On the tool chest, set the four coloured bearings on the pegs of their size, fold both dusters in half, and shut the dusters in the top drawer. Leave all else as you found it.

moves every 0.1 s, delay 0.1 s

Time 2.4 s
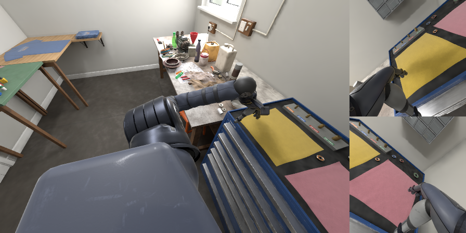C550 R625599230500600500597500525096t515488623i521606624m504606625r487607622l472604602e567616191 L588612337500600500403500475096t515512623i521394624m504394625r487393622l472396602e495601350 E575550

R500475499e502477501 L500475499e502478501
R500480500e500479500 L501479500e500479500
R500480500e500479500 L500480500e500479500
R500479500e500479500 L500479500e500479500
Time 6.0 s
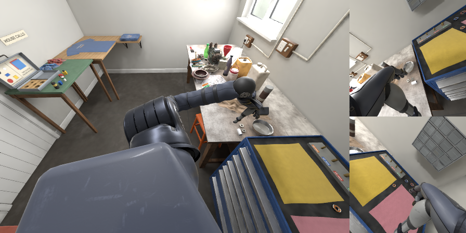C550 R625600230500600500597500525072t515488623i516605624m506544574r490540567l479539560e566615189 L588612338500600500403500475096t515512623i521394624m504394625r487393622l472396602e498600350 E575550

B500500576
R499500500 L499500500 B500500579
B500500581
B500500582
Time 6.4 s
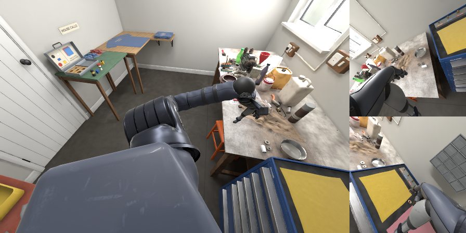C550 R625600230500600500597500525072t515488623i516605624m506544574r490540567l479539560e566615188 L588612338500600500403500475096t515512623i521394624m504394625r487393622l472396602e498600349 E575550

B500500582
B500500581
B500500579
B500500576
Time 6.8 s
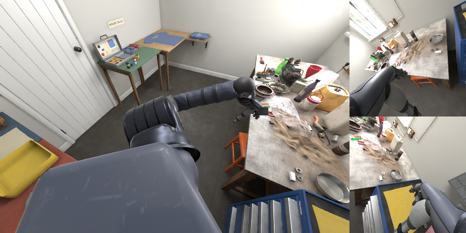C550 R625600230500600500597500525072t515488623i516605624m506544574r490540567l479539560e566615188 L588612338500600500403500475096t515512623i521394624m504394625r487393622l472396602e498600349 E575550

B500500571
B500500566
B500500560
B500500554
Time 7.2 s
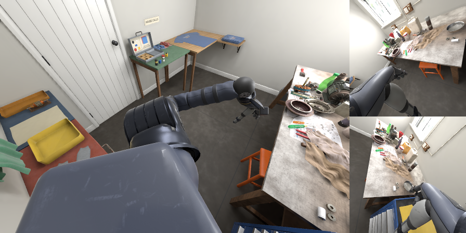C550 R625600230500600500597500525072t515488623i516605624m506544574r490540567l479539560e566615189 L588612338500600500403500475096t515512623i521394624m504394625r487393622l472396602e498600349 E575550

B500500547
B500500540
R500500498 L501499499 B500500531
B500500522
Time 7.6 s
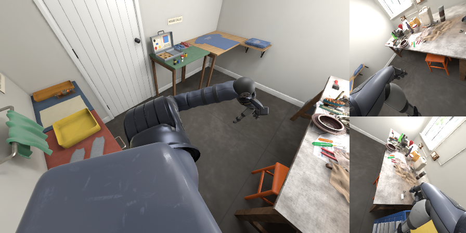C550 R625600230500600500597500525072t515488623i516605624m506544574r490540567l479539560e567615190 L588612338500600500403500475096t515512623i521394624m504394625r487393622l472396602e496600349 E575550

L501500498 B500500513
R501500498 L501500498 B501500505
B508500501
B519500500
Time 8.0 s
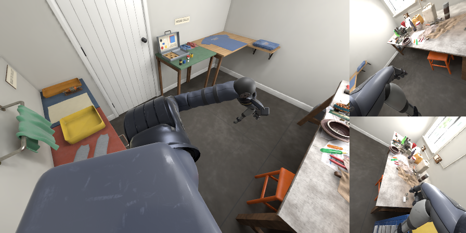C550 R625600230500600500597500525072t515488623i516605624m506544574r490540567l479539560e567615191 L588612337500600500403500475096t515512623i521394624m504394625r487393622l472396602e495600350 E575550

B532500499
B543500499
B552500500
B559500500
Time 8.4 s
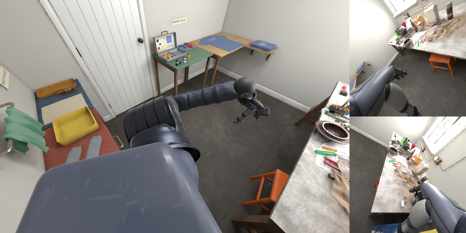C550 R625600230500600500597500525072t515488623i516605624m506544574r490540567l479539560e565615190 L588612337500600500403500475096t515512623i521394624m504394625r487393622l472396602e493600349 E575550

B563500500
B563500500
B561500500
B556500500
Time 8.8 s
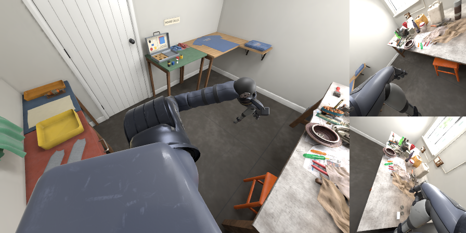C550 R625600230500600500597500525072t515488623i516605624m506544574r490540567l479539560e563615190 L588612337500600500403500475096t515512623i521394624m504394625r487393622l472396602e492600349 E575550

B549500500
B539500500
R496498499 B528500500
B515500500
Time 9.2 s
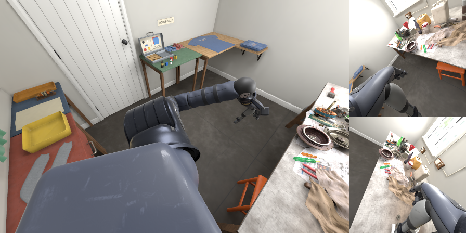C550 R624600230500600500597501525072t515488623i516605624m506544574r490540567l479539560e564615190 L588613337500600500403500475096t515512623i521394624m504394625r487393622l472396602e492600349 E575550

B505500497
B500500489
B499500477
L501500498 B499500465
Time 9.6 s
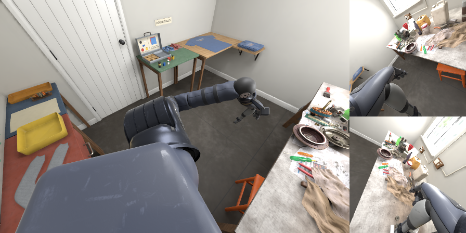C550 R625600230500600500597500525072t515488623i516605624m506544574r490540567l479539560e568615191 L588612337500600500403500475096t515512623i521394624m504394625r487393622l472396602e495600349 E575550

R503501498 B500500454
L503500498 B500500445
R500500498 B500500437
B500500431
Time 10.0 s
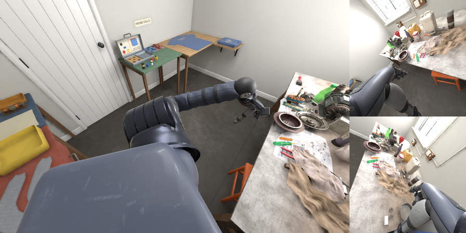C550 R625600230500600500597500525072t515488623i516605624m506544574r490540567l479539560e567615192 L588612337500600500403500475096t515512623i521394624m504394625r487393622l472396602e492600349 E575550

R499500498 L499499499 B500500426
B500500423
B500500422
B500500423
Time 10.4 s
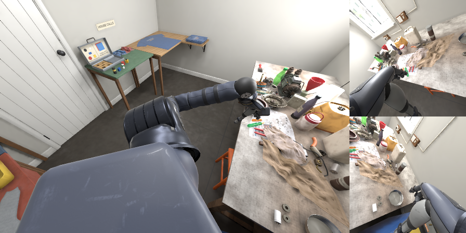C550 R625600229500600500597500525072t515488623i516605624m506544574r490540567l479539560e568615193 L589612337500600500403500475096t515512623i521394624m504394625r487393622l472396602e492600350 E575550

B500500426
B500500430
B500500437
B500500445
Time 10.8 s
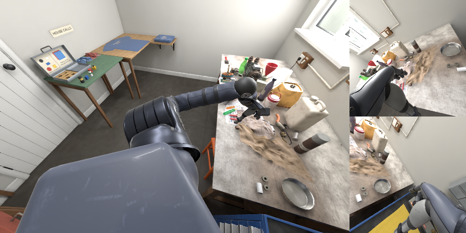C550 R625600229500600500597500525072t515488623i516605624m506544574r490540567l479539560e568615192 L589612337500600500403500475096t515512623i521394624m504394625r487393622l472396602e493600350 E575550

R499499501 B500500455
L499500501 B500500466
R499499502 B500500477
B500500489
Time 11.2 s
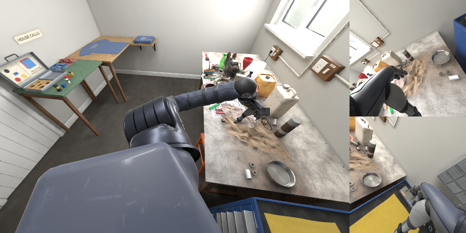C550 R625600230500600500597500525072t515488623i516605624m506544574r490540567l479539560e567615191 L588612337500600500403500475096t515512623i521394624m504394625r487393622l472396602e495600350 E575550

R500500502 L498500502
hold
hold
hold
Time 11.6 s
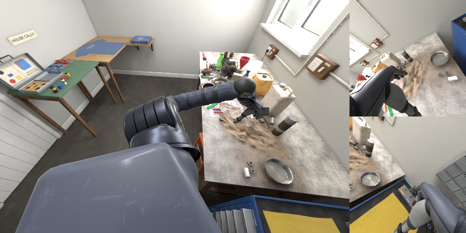C550 R625600230500600500597500525072t515488623i516605624m506544574r490540567l479539560e567615190 L588612337500600500403500475096t515512623i521394624m504394625r487393622l472396602e495600349 E575550

hold
hold
E491500
E472500
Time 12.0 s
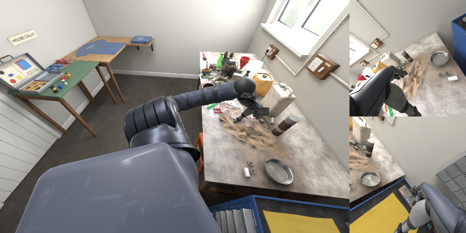C550 R625600230500600500597500525072t515488623i516605624m506544574r490540567l479539560e567615191 L588612338500600500403500475096t515512623i521394624m504394625r487393622l472396602e495600350 E575550

E444501
E414502
E386503
E363503
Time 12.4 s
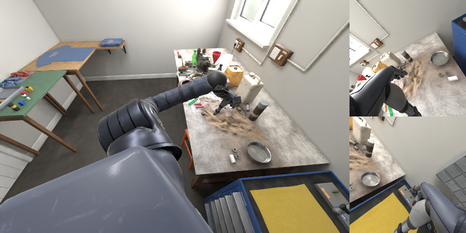C550 R620600262500600500588500548072t515488623i516605624m506544574r490540567l479539560e574615209 L558612356500600500412500452096t515512623i521394624m504394625r487393622l472396602e465600345 E560550

E347503
E338503
E338503
E345503
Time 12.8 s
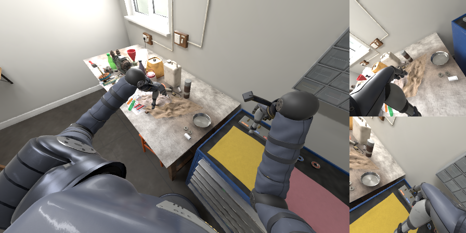C551 R574600329500600500540500592072t515488623i516605624m506544574r490540567l479539560e570615259 L467612366500600500460500408096t515512623i521394624m504394625r487393622l472396602e400600299 E523551

E360503
E382503
E410502
E442501
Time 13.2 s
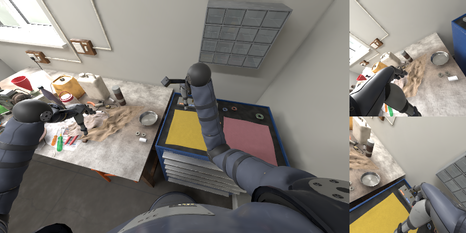C552 R505599354500600500481500598072t515488623i516605624m506544574r490540567l479539560e541614294 L395611324500600500519500402096t515512623i521394624m504394625r487393622l472396602e378600232 E489552

hold
hold
hold
hold
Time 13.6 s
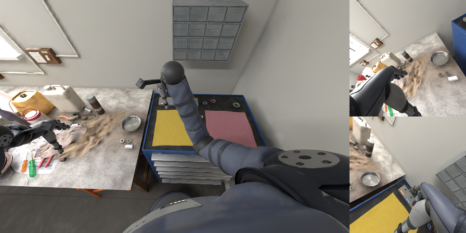C552 R486599354500600500467500594072t515488623i516605624m506544574r490540567l479539560e531614299 L382611308500600500533500406096t515512623i521394624m504394625r487393622l472396602e378600214 E480552

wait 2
R501501500t500501500i500499500
R508505502500501500500t500509501i500491501e512502502
R517511504500502500500t500511501i500489501e527505504
R530519507500503500500t500514500i499485497e546507503
R540525509500504500500t500512494i500486489e559507499
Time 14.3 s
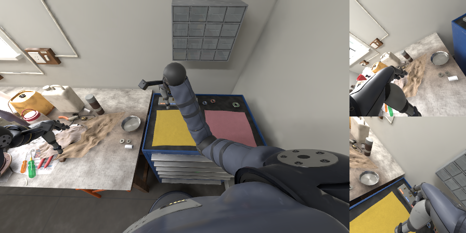C552 R490601355500600500468500595060t515495624i516597625m506544574r490540567l479539560e536615300 L383611308500600500533500406096t515512623i521394624m504394625r487393622l472396602e379599214 E480552

R545528510500504501500t500513487i501485483e555509490
R546530510500504501500t500512484i501489487
R545530509500505500500t501510488
R544529509500505499500i500497498
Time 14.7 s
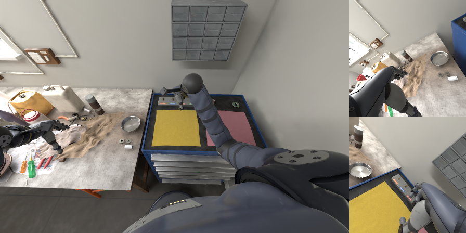C552 R507614358500600500474500597034t516512613i516578609m506544574r490540567l479539560e558619296 L382611308500600500533500406096t515512623i521394624m504394625r487393622l472396602e378599214 E480552

R545529510500505500500i500497499
R546530511500505500500t500502499i500499499
R546530510500505500500t500504499i501497499m500500499r500500499l500500499
R543528509500504500500t500502499i500499500m501500500
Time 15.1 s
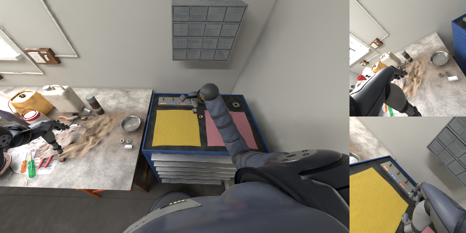C552 R527626363500600500481500598026t516518607i516574607m506544574r490540567l479539560e572622285 L382611308500600500533500406096t515512623i521394624m504394625r487393622l472396602e378599214 E480552

R533521507500503500500t500503499i500497499m500500499
R521514505501502499500t501500500i499501501m500500501
R510507503t500500501i500501501
R503502501500501500500
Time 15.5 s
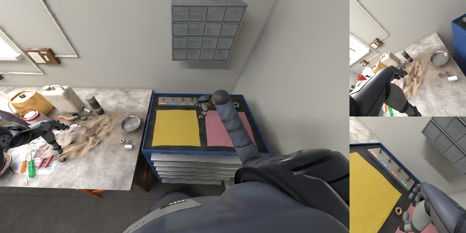C552 R542636366500600500486500599022t516521606i517572607m506544574r490540566l479539559e580622278 L382611308500600500533500406096t515512623i521394624m504394625r487393622l472396602e378599214 E480552

hold
hold
R500506499
R500514499
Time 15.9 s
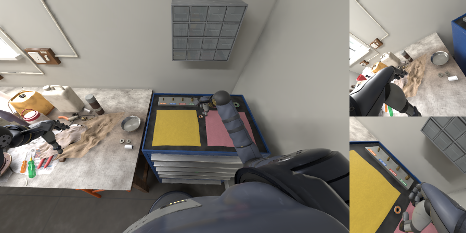C552 R543637366500600500487500599023t516521607i517573608m506544575r490540566l479539559e580622278 L382611308500600500533500406096t515512623i521394624m504394625r487393622l472396602e378599214 E480552

R501524498
R501530499
R501529499
R501524499
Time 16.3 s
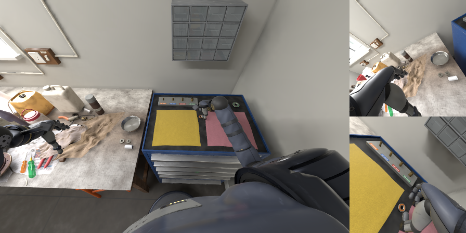C552 R543646365500600500487500599023t516521607i517573608m506544575r490540566l479539559e580624274 L382611308500600500533500406096t515512623i521394624m504394625r487393622l472396602e378599214 E480552

R501517499
R500510500
R500505500
hold
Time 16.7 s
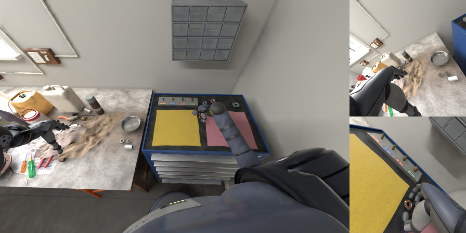C552 R543654365500600500487500599023t516521607i517573608m506544575r490540566l479539559e580625271 L382611308500600500533500406096t515512623i521394624m504394625r487393622l472396602e378599214 E480552

Rt500500499
Rt500499499
Rt501504500i500496501
Ri500495500
hold
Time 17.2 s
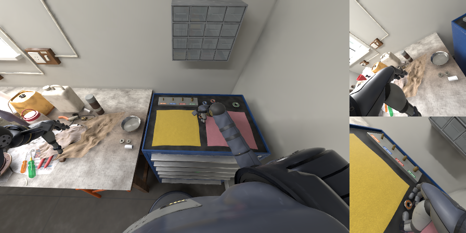C552 R543654366500600500487499599021t517522606i517572607m506544575r490540566l479539559e580625271 L382611308500600500533500406096t515512623i521394624m504394625r487393622l472396602e378599214 E480552

Rt500503500i500495500
Ri500496501
Ri500496501
Rt500503500i500496501
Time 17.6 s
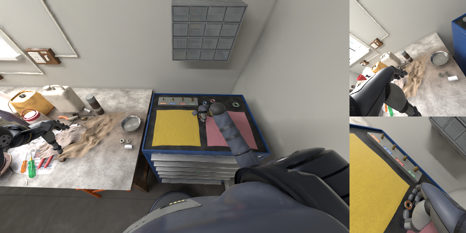C552 R543654365500600500487500599014t517526606i517566607m506544575r490540566l479539559e580625271 L382611308500600500533500406096t515512623i521394624m504394625r487393622l472396602e378600214 E480552

Rt501503500i501495500
Rt500499500i500499500
Rt500501499i500498499m500500499r500500499
Rt500503498i500497498m500500497r500500497l501500497
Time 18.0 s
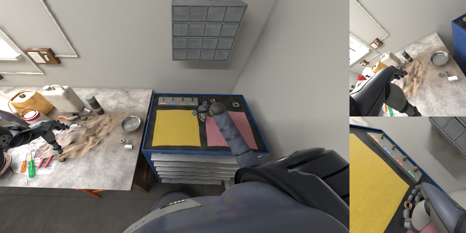C552 R543654366500600500487500599013t517526607i518564608m506544575r490540566l479539559e580625271 L382611308500600500533500406096t515512623i521394624m504394625r487393622l472396602e378599214 E480552

hold
Rt500503499i500496499m500500497r500500497
Rm500500497r500500497l500500498
R500501500m500500497l500500498
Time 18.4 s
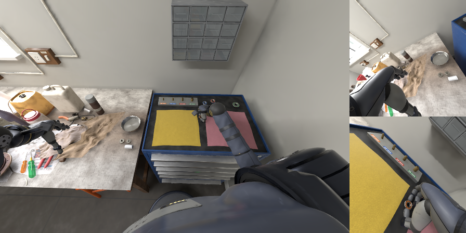C552 R543654365500600500487500599011t517528606i518565607m506544571r491540562l479539556e580625271 L382611308500600500533500406096t515512623i521394624m504394625r487393622l472396602e378599214 E480552

Rm500500497r500500497l500501498
R500499500
R500495500m500500497r499501498l500501498
R499489501
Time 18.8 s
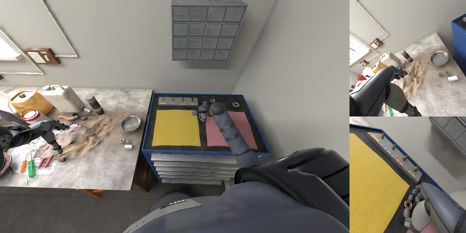C552 R543654365500600500487500599011t517528606i518565607m506544568r491540559l479540554e580625271 L382611308500600500533500406096t515512623i521394624m504394625r487393622l472396602e378599214 E480552

R496481503
R489473507m500501498r500501499l500501499
R481468512500499500500
R469475519500497500500
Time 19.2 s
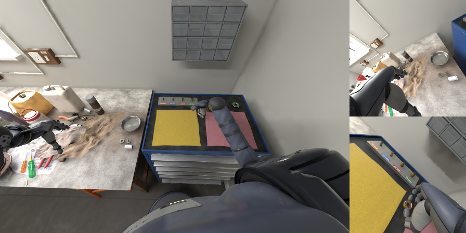C552 R540644368500600500487500599011t517528606i518565608m506544565r490541558l478541552e578624275 L382611308500600500533500406096t515512623i521394624m504394625r487393622l472396602e378599214 E480552

R460485524500496500500
R454493527500495500500
R453497529500494500500
R452499529500494500500
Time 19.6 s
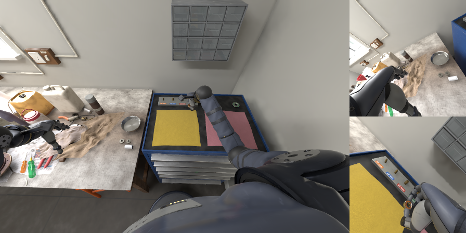C552 R523638378500600500480500598011t517528606i518565608m506545564r490541558l478541552e568621289 L382611308500600500533500406096t515512623i521394624m504394625r487393622l472396602e378599214 E480552

R451499529500494500500
R451499529501494500500
R451499529501494501500e469478528
R451500528501494501500e477470532
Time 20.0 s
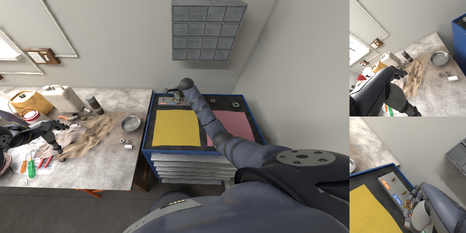C552 R502638391500600499471501596011t517528606i518565608m506545564r490541558l478541552e552615303 L382611308500600500533500406096t515512623i521394624m504394625r487393622l472396602e378599214 E480552

R455499528501495501500e477467530
R466500522501497501500e476474521
R476500514501498501500e480483512
R488500506e489493505
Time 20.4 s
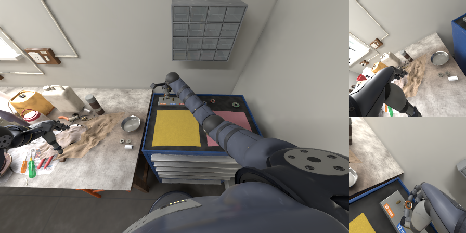C552 R485638402500600499465501594011t517528606i518565608m506545564r490541558l478541552e541602315 L382612308500600500533500406096t515512623i521394624m504394625r487393622l472396602e379600214 E480552

R497499502501499500500
hold
hold
R500501500
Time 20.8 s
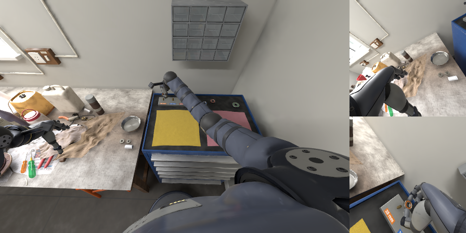C552 R483638403501600500464500593011t517528606i518565608m506545564r490541558l478541552e538600317 L382611308500600500533500406096t515512623i521394624m504394625r487393622l472396602e378600214 E480552

hold
R499502499
R499504499
R498508499
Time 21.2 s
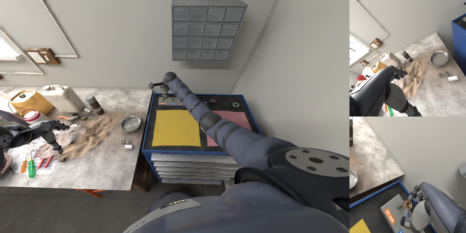C552 R483639403500600500464500593011t517528606i518565608m506545564r490541558l478541552e539600316 L382611308500600500533500406096t515512623i521394624m504394625r487393622l472396602e379600214 E480552

R498512499
R498515498
R499514499
R500514500
